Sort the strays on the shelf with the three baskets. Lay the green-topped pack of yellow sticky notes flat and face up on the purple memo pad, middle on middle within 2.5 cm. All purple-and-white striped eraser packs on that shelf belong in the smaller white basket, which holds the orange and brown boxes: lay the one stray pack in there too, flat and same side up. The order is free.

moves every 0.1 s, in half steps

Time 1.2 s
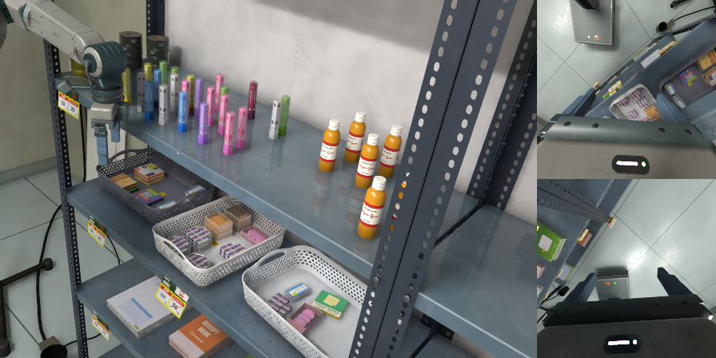C529 R520698357500600500505500400110e436677353 L421641514500600500495500600110e347571563

R497498497 L496498499
L498500495498500499500
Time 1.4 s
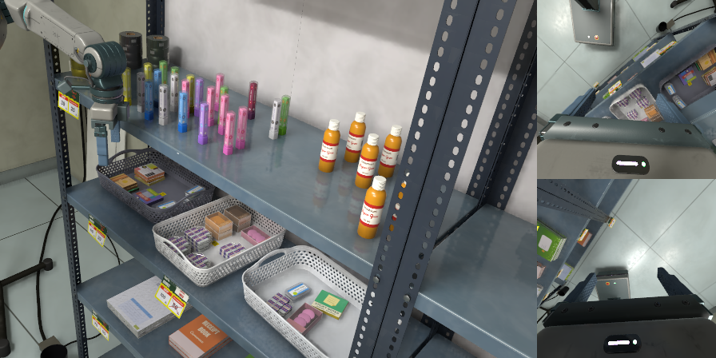C529 R520698357500600500505500400110e436677353 L421641514500600500495500600110e347571563

L499506485492498499500
L503518465481496499500
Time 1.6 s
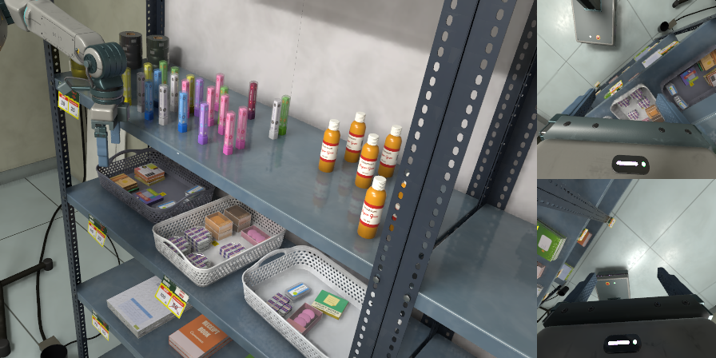C529 R520698357500600500505500400110e436677353 L422642513500600497495503600110e347572564

R498498499 L504532439466492500500
L510544414451488500500
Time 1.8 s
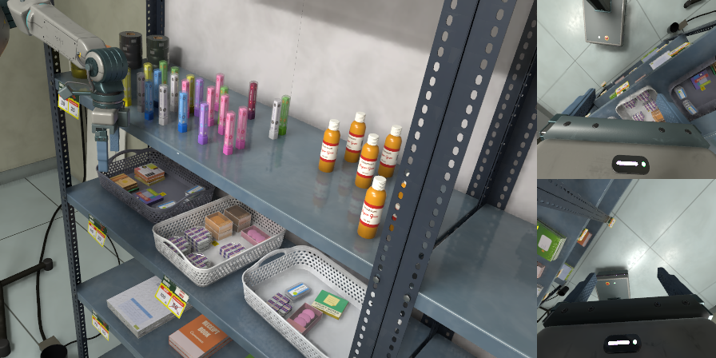C529 R520698357500600500505500400110e436677353 L422645508500599488493512599110e348574565

L512550387435480501500
L517546367421470504500
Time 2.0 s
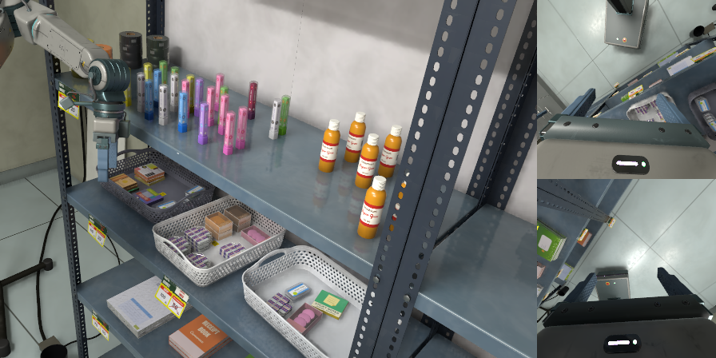C529 R520698357500600500505500400110e436677353 L424649499501595470487530595110e350580567

L522538354409460508500
L527524352401448513500
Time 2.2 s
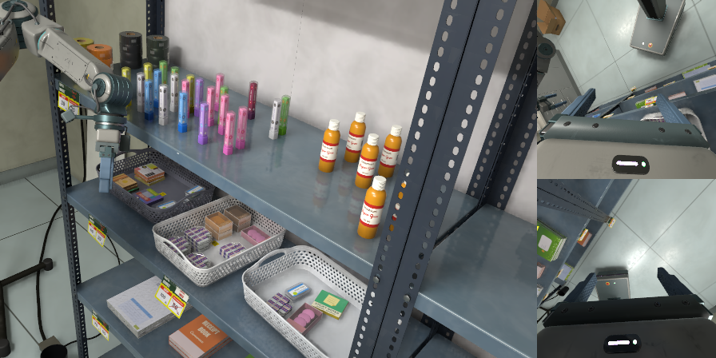C529 R520698357500600500505500400110e436677353 L426653487503585447476552582110e352587569

L537508360395436517500e509640521
L548496381392426525500e492652516
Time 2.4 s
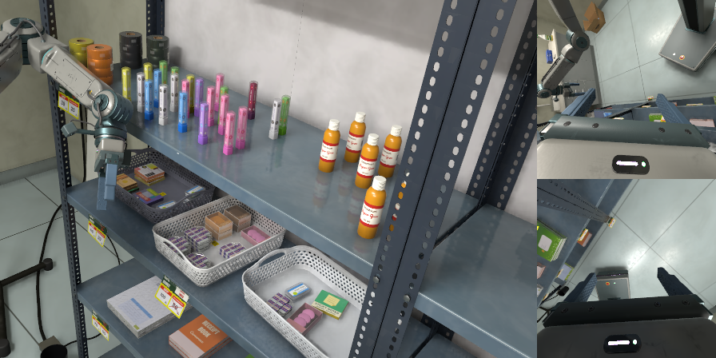C529 R520698357500600500505500400110e436677353 L429654475511566426461571558110e353598571

L561492414393416534500e476656506
L571498450395406543500e461662496
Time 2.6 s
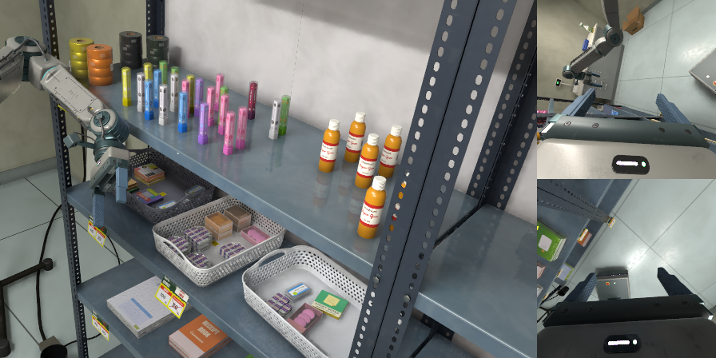C529 R520698357500600500505500400110e436677353 L434653468524544413444579524110e352610572

L575512488401402550500e447658486
L573532522407400556500e434650477
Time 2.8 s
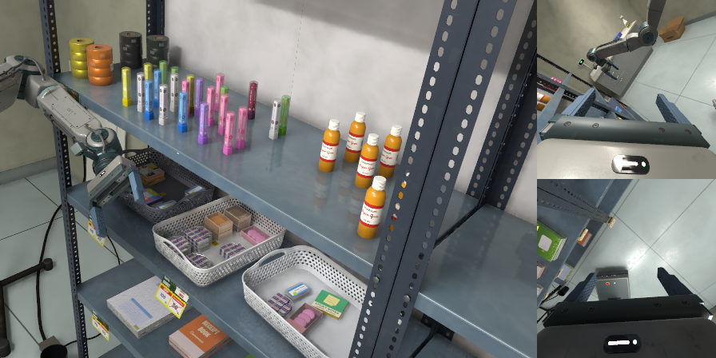C529 R520698357500600500505500400110e436677353 L441654467543524413431571486110e348623571

L562556550417400560500
L547580567425404561500
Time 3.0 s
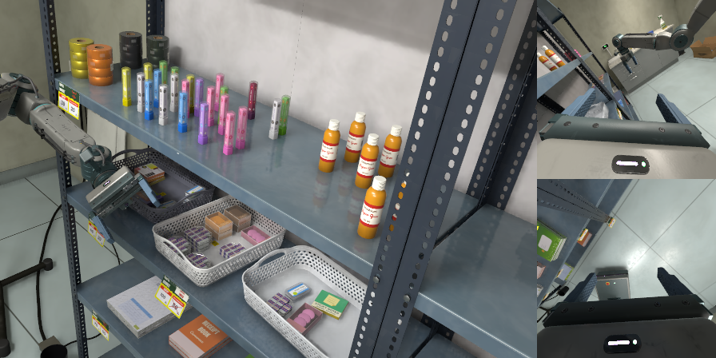C529 R520698357500600500505500400110e436677353 L446659471563513423430552451110e343635569

L526596577436412561500
L507604576445422558500
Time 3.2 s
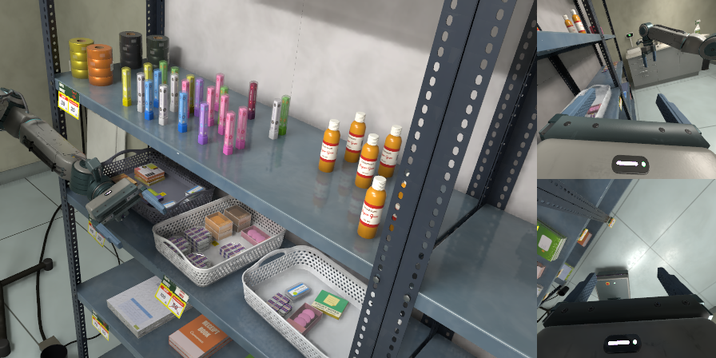C529 R520698357500600500505500400110e436677353 L449667478578513438438529427110e336644566

L490602569456434554500
L482592557467446547500
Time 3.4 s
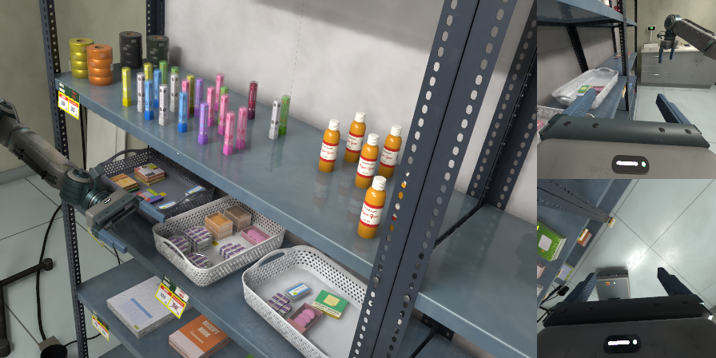C529 R520698357500600500505500400110e436677353 L448676483586518451449510414110e330650562

L479574543475458537500
L483550528484472526500
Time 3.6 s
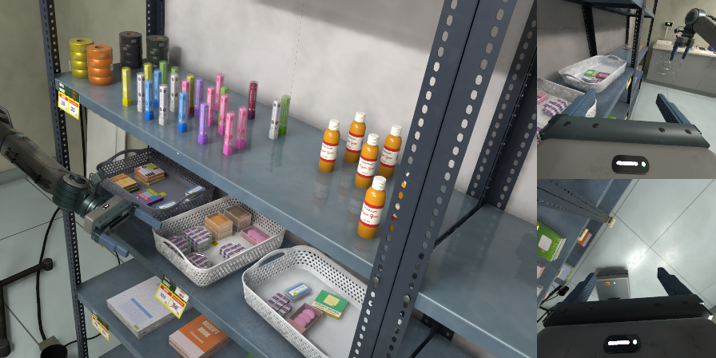C529 R520698357500600500505500400110e436677353 L447682487589524460459499409110e325653560

L486528514
L492510505498494506500
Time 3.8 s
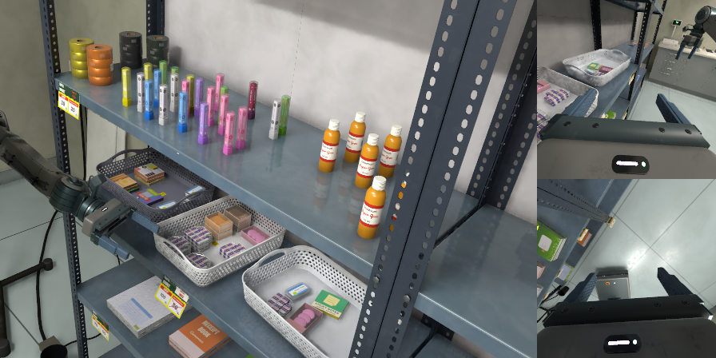C529 R520698357500600500505500400110e436677353 L446684488589526463463496407110e323654559

hold
hold
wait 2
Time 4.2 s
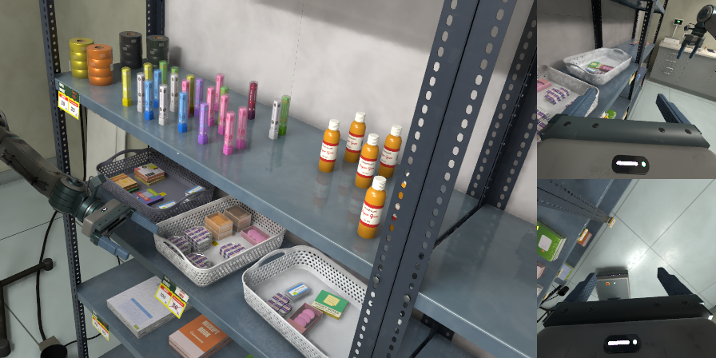C529 R520698357500600500505500400110e436677353 L446685488589527463463496407110e323654559

L505496504499496502494
L514494508497490503488
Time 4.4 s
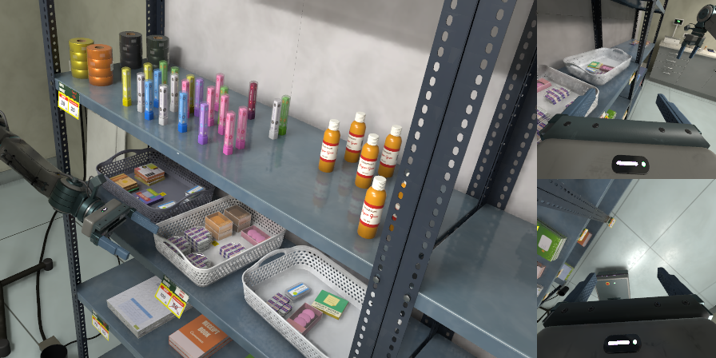C529 R520698357500600500505500400110e436677353 L446685488589527464463495407110e323655559

L531494514493484506500
L545494517492478510483
